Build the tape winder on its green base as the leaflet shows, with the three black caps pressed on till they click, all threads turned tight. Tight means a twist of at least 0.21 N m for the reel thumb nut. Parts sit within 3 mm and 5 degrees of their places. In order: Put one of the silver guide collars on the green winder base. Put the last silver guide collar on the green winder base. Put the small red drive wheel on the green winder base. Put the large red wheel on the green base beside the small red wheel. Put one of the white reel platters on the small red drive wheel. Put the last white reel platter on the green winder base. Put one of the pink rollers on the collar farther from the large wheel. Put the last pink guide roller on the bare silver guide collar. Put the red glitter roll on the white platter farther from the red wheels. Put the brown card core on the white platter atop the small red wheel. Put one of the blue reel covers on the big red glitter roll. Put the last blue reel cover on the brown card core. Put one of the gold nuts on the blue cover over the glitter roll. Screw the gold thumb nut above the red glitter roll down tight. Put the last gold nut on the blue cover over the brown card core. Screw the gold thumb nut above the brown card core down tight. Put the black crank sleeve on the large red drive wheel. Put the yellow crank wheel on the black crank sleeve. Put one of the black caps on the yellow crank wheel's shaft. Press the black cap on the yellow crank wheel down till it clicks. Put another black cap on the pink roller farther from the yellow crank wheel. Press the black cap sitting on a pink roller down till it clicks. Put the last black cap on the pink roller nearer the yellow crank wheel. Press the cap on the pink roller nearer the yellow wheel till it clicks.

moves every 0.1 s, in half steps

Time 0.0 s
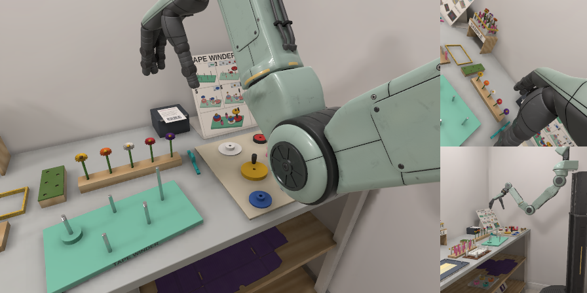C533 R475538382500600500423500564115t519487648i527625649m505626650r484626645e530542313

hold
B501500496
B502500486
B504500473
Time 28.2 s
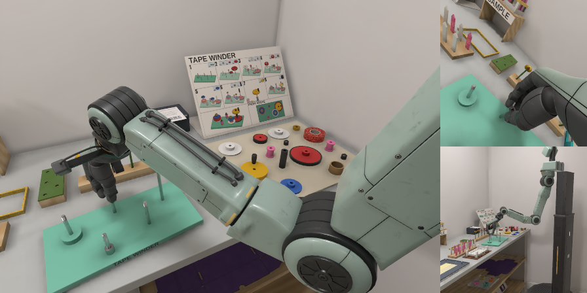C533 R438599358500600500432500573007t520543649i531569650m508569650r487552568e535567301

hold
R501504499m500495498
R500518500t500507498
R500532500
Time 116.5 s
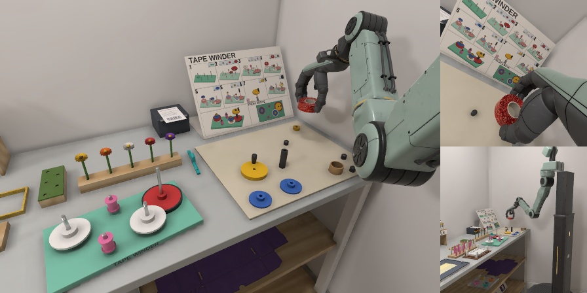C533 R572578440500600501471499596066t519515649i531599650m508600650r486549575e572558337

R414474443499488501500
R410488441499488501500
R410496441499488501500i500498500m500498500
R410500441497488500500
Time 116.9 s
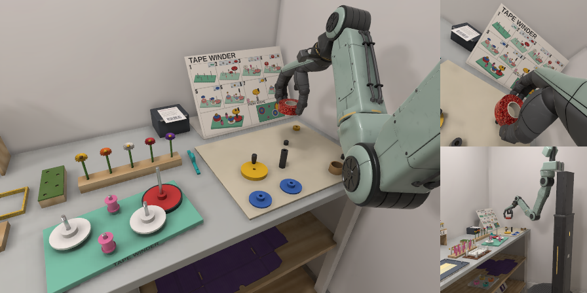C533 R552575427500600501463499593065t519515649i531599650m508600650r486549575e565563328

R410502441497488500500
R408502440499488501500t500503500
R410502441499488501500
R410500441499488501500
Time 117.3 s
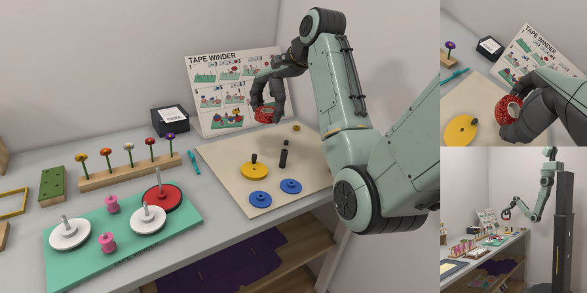C533 R533576414501600500455500589064t519515649i531598650m508599650r486549575e559566320

R411500440499488501500
R411502440499488501500
R411500443499486501500
R411500443499488501500
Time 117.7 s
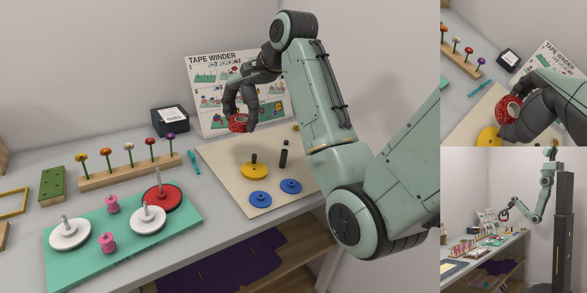C533 R513576401501600500447500585064t519516649i531598650m508599650r486549575e555568312

R411500443499488501500
R413502441499488501500
R413500441500488503500
R411500440501488501500
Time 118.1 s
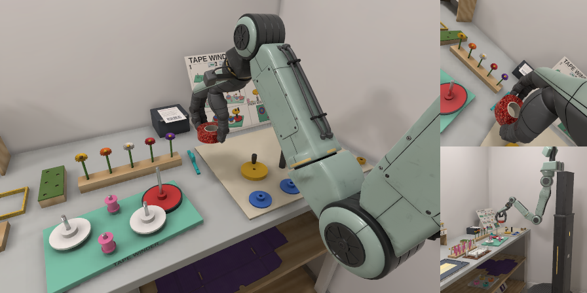C533 R496576390500600500441500580064t519516649i531598650m508599650r486549575e551569307

R413500441500488500500
R411500443499488501500
R411500443499488501500
R411500443499488501500i500498500m500498500
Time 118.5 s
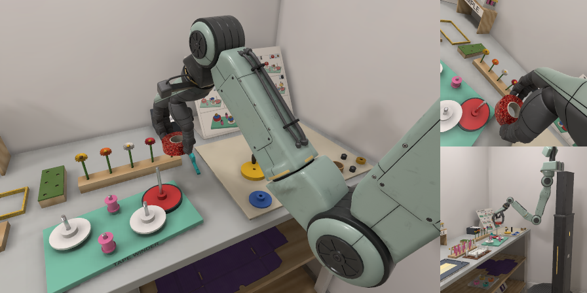C533 R474576375501600500433500574063t519516649i531598650m508599650r486549575e546568305

R410500441500488503500
R411500440500488503500
R413498441499488501500
R413500441499486501500
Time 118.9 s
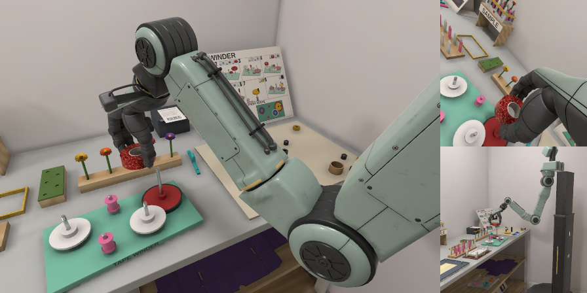C533 R456576364501600500427500569063t519516649i531597650m508598650r486549575e538567304

R413500441499488501500r500500501
R411500443499488501500t500501500
R411500443501488501500i499500500
R413506441501488501500r500499501
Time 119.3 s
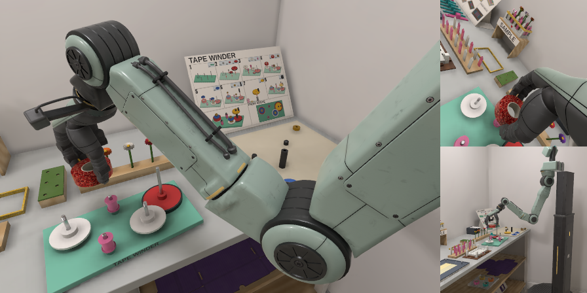C533 R434576350501600501421500561063t519516649i530597650m508598650r486549576e528564304

R417518443499488501500m500500499
R434542457499490501500r500500501
R455562471500494503500i501500500r500500501
R477562486
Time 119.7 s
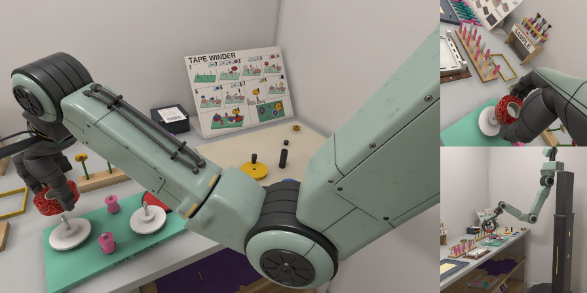C533 R421586341501600500417501556063t519516649i531597650m508598649r486549578e523562301

R493548495t500502500i500499500m500499500
R501526501r500500499
Rr500500498
hold
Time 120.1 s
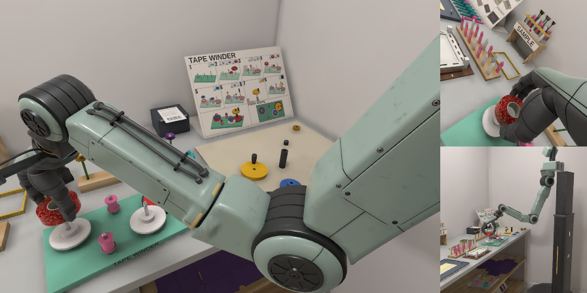C533 R421591341500600500417500556062t519516649i530597650m508598649r486549576e525563300

hold
R503524500t500501500r500500501
R503548500
R503554500
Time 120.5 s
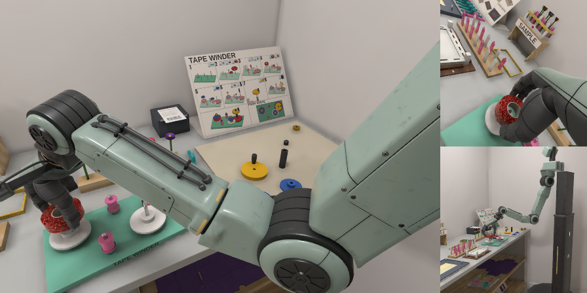C533 R421597341500600500417500556062t519516649i530597650m508598649r486549577e526564300

R501544499
R501526499r500500501
hold
hold
R500500500
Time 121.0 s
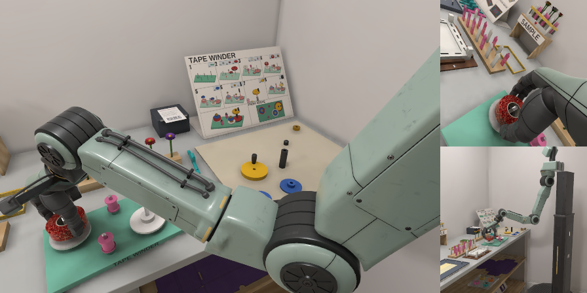C533 R421602340500600500417500556062t519516649i530597650m508598649r486549578e528565299

hold
R500502500
R500506500
R500508500
R500510500
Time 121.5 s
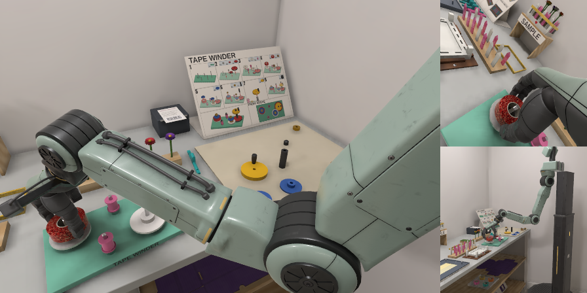C533 R421603340500600500417500556062t519516649i530597650m508598649r486549578e528565299

R500508500
R500506500
hold
hold
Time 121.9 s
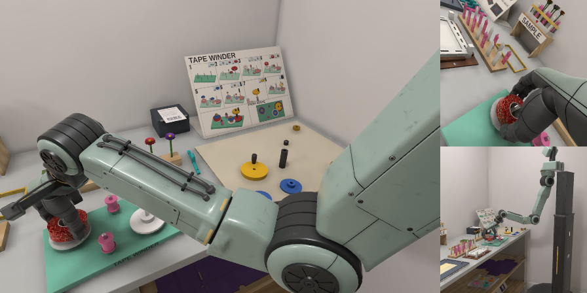C533 R421605340500600500417500556062t519516649i530597650m508598649r486549578e528565299

hold
R501504501
R501510501t500501500
R500508500t500501500
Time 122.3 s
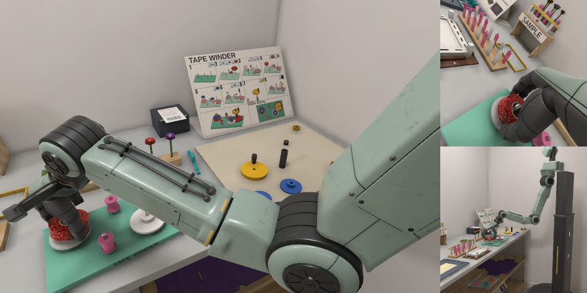C533 R421606341500600500417500556062t519516649i530597650m508598649r486549578e529565299

Rt500499500i500501500m500501500
hold
Rt500498500i500502500m500502500
hold
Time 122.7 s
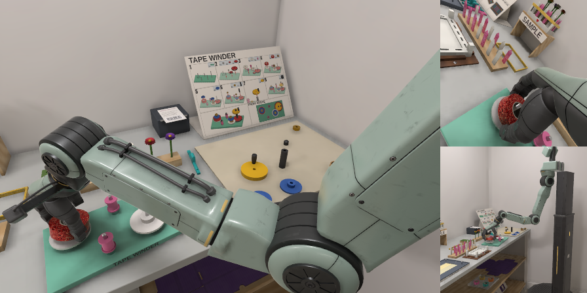C533 R421606340500600500417500556065t519515649i530598650m508600649r486549578e529565299

Rt500497500i500503500m500503500
Rt500493500i500506500m500506500
Rr500500501
hold
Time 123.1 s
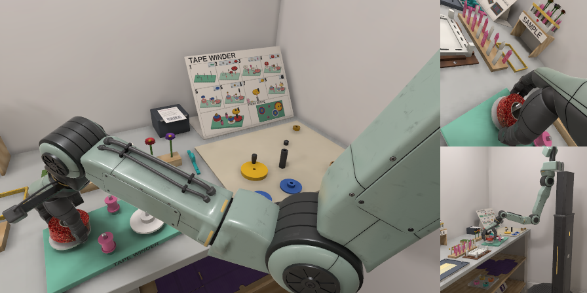C533 R421606340500600500417500556077t519508649i531604650m508605649r486549578e529565299

Rr500500502
Ri500501500r500500501
hold
hold
R500474500
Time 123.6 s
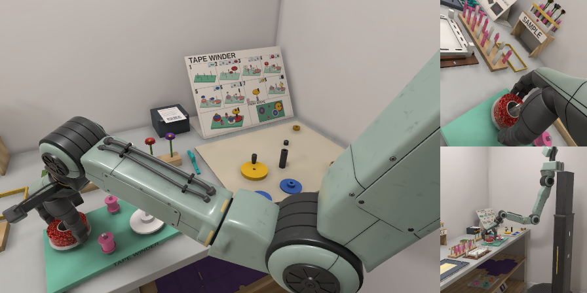C533 R421606340500600500417500556079t519507649i531605650m508606649r486549580e529565299

R501448501
R511428509
R527424518499504499500t500502500i500499500m500498501
R555450537499510499500t500505500i500495500m500495501
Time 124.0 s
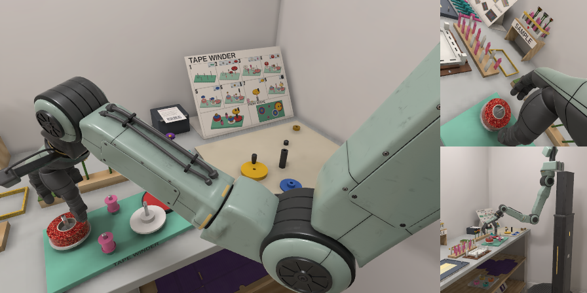C533 R425590343499600500418500558077t519508649i531605650m508605650r486549580e527564300

R579484555500516500500t500509500i500492500m500492500
R591500563500518500500t500510500i500490500m500490500
R593500562500518497500t500502500i500499500m500499500
R593502562500516497500t500501500i500499500m500499500r500500498
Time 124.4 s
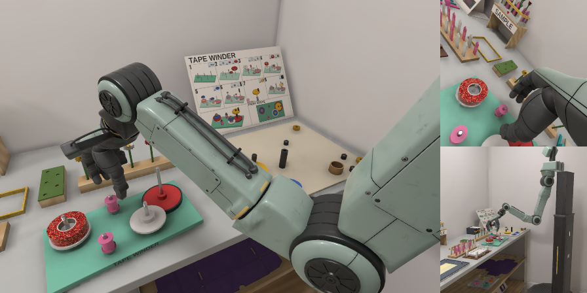C533 R442590355499600500425500567060t519517649i531596650m508596650r486549580e537567301

R592502560500516497500i500497500m500497500r500500501
R593502559501518499500t500504500i500495500m500495500r500500501
R595500558501518499500t500502500i500499500m500499500r500500501
R596500553501518499500t500503500i500499500m500499500r500500498
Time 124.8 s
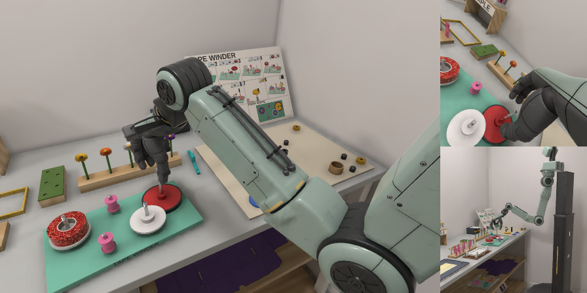C533 R465590369499600500436499577056t519519649i531594650m508594650r486549580e547570299

R595500552500518497500i500499500m500499500r500499500
R596502551499518499500i500498500r500500499
R598502546500516500500i500499500r500500501
R601500544501516499500
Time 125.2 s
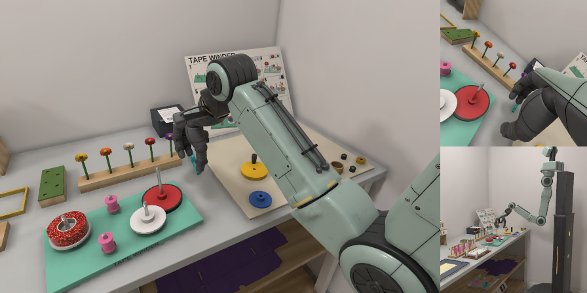C533 R484590379499600499445500583053t519520649i531592650m508593650r486548579e554571297

R601500541500518497500
R601500538500518497500
R603500537501518499500
R603500534501518499500
